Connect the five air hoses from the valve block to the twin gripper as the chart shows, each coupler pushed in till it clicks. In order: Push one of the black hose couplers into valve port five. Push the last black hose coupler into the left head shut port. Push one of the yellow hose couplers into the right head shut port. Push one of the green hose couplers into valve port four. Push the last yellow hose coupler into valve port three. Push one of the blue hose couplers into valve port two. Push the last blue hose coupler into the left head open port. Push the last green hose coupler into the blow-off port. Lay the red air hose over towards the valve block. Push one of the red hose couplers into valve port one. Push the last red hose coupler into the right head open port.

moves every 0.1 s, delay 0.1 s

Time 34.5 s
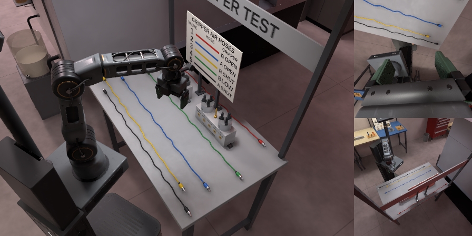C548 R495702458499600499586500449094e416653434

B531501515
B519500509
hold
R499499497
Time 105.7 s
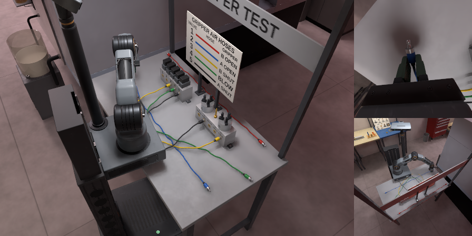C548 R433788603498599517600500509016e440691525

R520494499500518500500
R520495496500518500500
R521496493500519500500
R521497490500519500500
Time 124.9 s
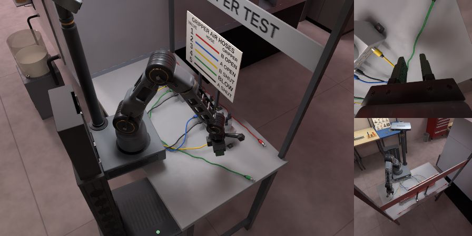C548 R548778441517599501502500400032e486664451

R534508460499513499500
R539513468500515500500
R543520480500516500500
R543525490499515500500
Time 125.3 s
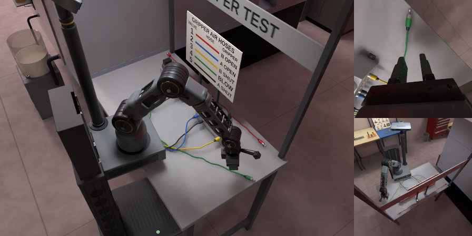C548 R566785427517599497478500402032e499674445

R536524498499513500500
R528519502500510499500
R515511503500505499500
R505504501
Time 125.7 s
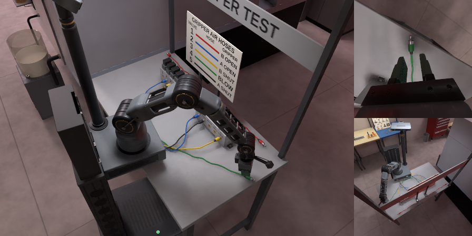C548 R576791428516599494467500406032e508684445

R501501500
hold
hold
hold
R499508502500504500500
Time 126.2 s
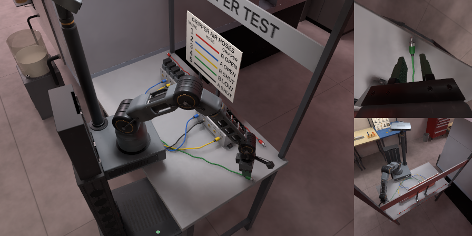C548 R576791427516598494467500406032e508684445

R498516503500508500500
R498519504500510500500
R498519504500510500500
R498516502
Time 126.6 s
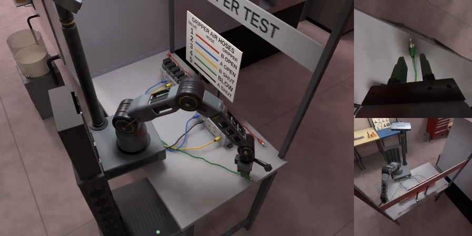C548 R575798429516598492456500410032e511688445

R499513500
R500511499
R500509500
R500507500
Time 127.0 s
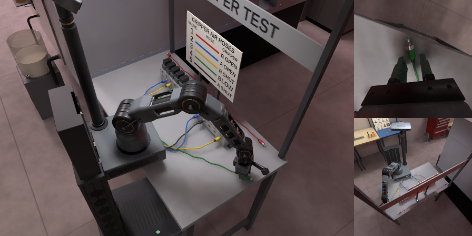C548 R575804429515598492453500411032e513691445

R500505500
R500503500
hold
R500501500500500500468
hold
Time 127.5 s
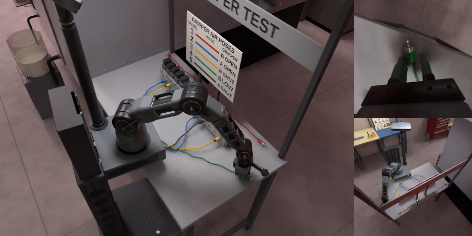C548 R575805429515598492454500411032e514692445

hold
hold
hold
hold
hold
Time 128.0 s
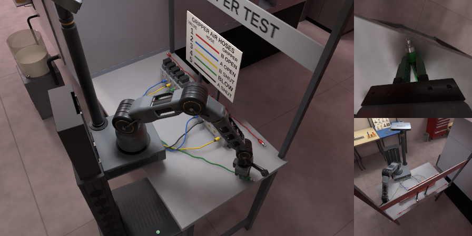C548 R575805429515598492454500411016e514692445

R500501501
hold
R500501500
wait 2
R498488498
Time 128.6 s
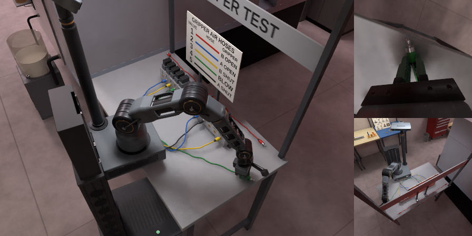C548 R575805429515598492454500411016e514692445

R493475496500499500500
R481468491500494500500
R469470487500489500500
R461476484500485500500
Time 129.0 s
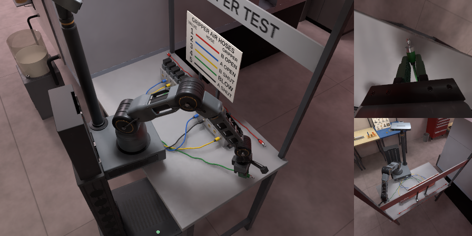C548 R567793425517598493462500408016e505681444

R456482483500483501500
R455486483500482501500
R455487485500481500500
R458488492500481500500
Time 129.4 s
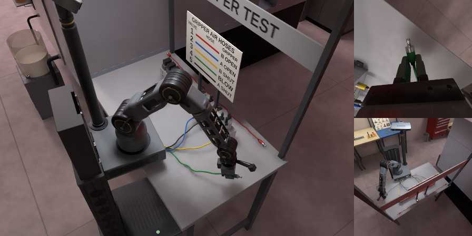C548 R548786418518598498488500401016e492670440

R460489501499482501500
R465492512499482501500
R470494523500481501500
R477496536500482501500
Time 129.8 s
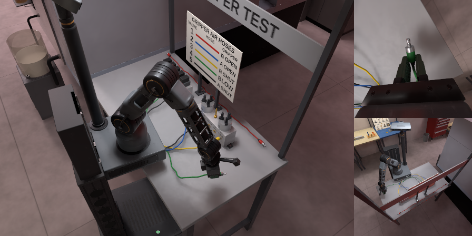C548 R534783421518598502512499401016e481663442

R482497546500483500500
R486499551501484500500
R489500552501485500500
R492501553501487500500
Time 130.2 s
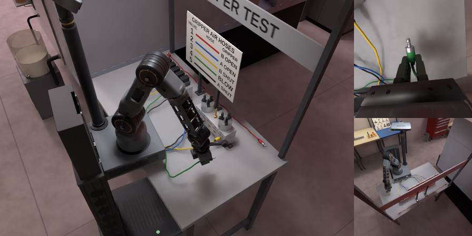C548 R526782441517598506537499407016e477659451

R494501554501489500500
R497502554501491500500
R500503553501493500500
R503504554501496501500
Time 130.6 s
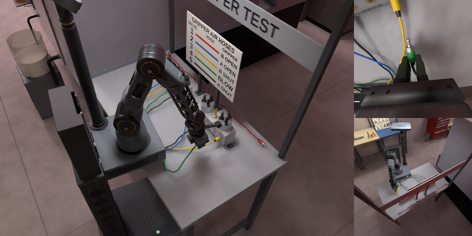C548 R524783467515598509552499415016e477659461

R505505553
R506513547501499500500
R506522538
R505526523
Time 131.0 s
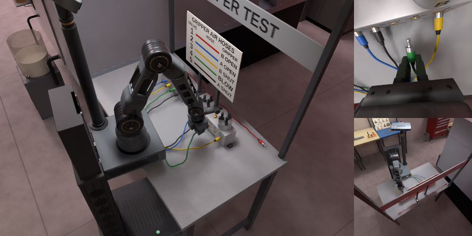C548 R526789487515599509555500416016e484663471

R503523510500501500500
R501514502
hold
hold
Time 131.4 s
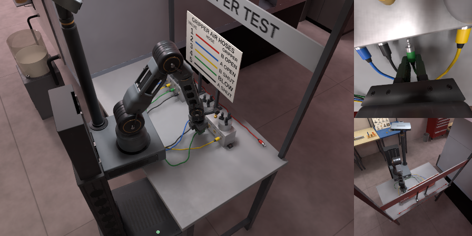C548 R526795489515599509554500416016e490667474

hold
R504499503
R508498506501500500500
R509499506
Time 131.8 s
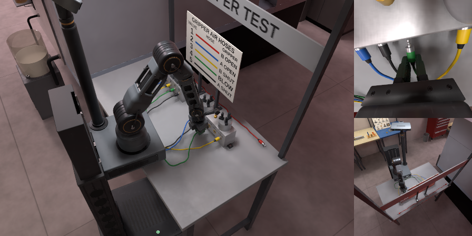C548 R527795490515598509554500416016e490667475

R508499505
R510499506
R513500507
R515499508
